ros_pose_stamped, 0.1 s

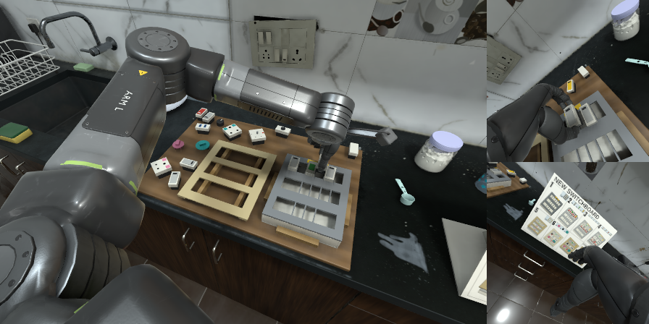R 308 -465 225, 0 0 -100, 97 24 0, 96, tips 15 -12 123, 21 106 124, 4 106 125, -13 107 122, -28 104 102. L 538 158 102, 1 0 -100, -97 -26 -1, 42, tips 15 -17 124, 24 -74 126, 6 -75 125, -10 -42 56, -22 -42 51. Base. Head 38 44. Camera 69 49 543, 54 44 -72, 61 -79 -2
right_pose: {position: {x: 0.3078, y: -0.4647, z: 0.2248}, orientation: {x: -0.616, y: -0.788, z: -0.001, w: 0.000}}
right_gripper: {position: 0.0960}
right_thumb: {thumb_x: 0.0150, thumb_y: -0.0121, thumb_z: 0.1231}
right_index: {index_x: 0.0211, index_y: 0.1057, index_z: 0.1242}
right_middle: {middle_x: 0.0040, middle_y: 0.1064, middle_z: 0.1253}
right_ring: {ring_x: -0.0125, ring_y: 0.1067, ring_z: 0.1216}
right_little: {little_x: -0.0282, little_y: 0.1044, little_z: 0.1022}
left_pose: {position: {x: 0.5380, y: 0.1580, z: 0.1022}, orientation: {x: -0.794, y: 0.607, z: -0.002, w: 0.002}}
left_gripper: {position: 0.0425}
left_thumb: {thumb_x: 0.0152, thumb_y: -0.0171, thumb_z: 0.1242}
left_index: {index_x: 0.0239, index_y: -0.0745, index_z: 0.1256}
left_middle: {middle_x: 0.0060, middle_y: -0.0746, middle_z: 0.1251}
left_ring: {ring_x: -0.0099, ring_y: -0.0422, ring_z: 0.0559}
left_little: {little_x: -0.0219, little_y: -0.0416, little_z: 0.0507}
base: {forward: 0.0000, left: 0.0000, turn_left: 0.000}
head: {pan: 0.662, tilt: 0.775}

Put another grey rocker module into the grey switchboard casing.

right_pose: {position: {x: 0.3079, y: -0.4648, z: 0.2247}, orientation: {x: -0.616, y: -0.788, z: -0.001, w: 0.000}}
right_thumb: {thumb_x: 0.0149, thumb_y: -0.0120, thumb_z: 0.1231}
right_index: {index_x: 0.0211, index_y: 0.1056, index_z: 0.1243}
right_middle: {middle_x: 0.0039, middle_y: 0.1063, middle_z: 0.1253}
right_ring: {ring_x: -0.0126, ring_y: 0.1067, ring_z: 0.1216}
right_little: {little_x: -0.0282, little_y: 0.1043, little_z: 0.1022}
left_pose: {position: {x: 0.5374, y: 0.1570, z: 0.1001}, orientation: {x: -0.793, y: 0.609, z: -0.001, w: 0.000}}
left_gripper: {position: 0.0276}
left_thumb: {thumb_x: 0.0171, thumb_y: -0.0496, thumb_z: 0.1152}
left_index: {index_x: 0.0219, index_y: -0.0575, index_z: 0.1216}
left_middle: {middle_x: 0.0060, middle_y: -0.0586, middle_z: 0.1201}
left_ring: {ring_x: -0.0100, ring_y: -0.0428, ring_z: 0.0559}
left_little: {little_x: -0.0216, little_y: -0.0416, little_z: 0.0506}
base: {forward: 0.0001, left: -0.0001, turn_left: 0.000}
head: {pan: 0.661, tilt: 0.775}
